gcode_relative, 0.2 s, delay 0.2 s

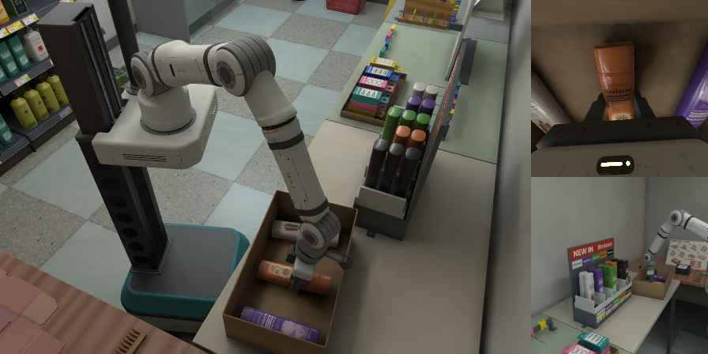R 471 -382 25, -18 3 -98, -17 -99 0, 49. Base. Camera 456 -936 937, -8 70 -71, 99 11 -1

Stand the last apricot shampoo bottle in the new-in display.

G91 G1 X0.8 Y0.1 Z37.9 A0.0 B0.0 C0.0 S42.7
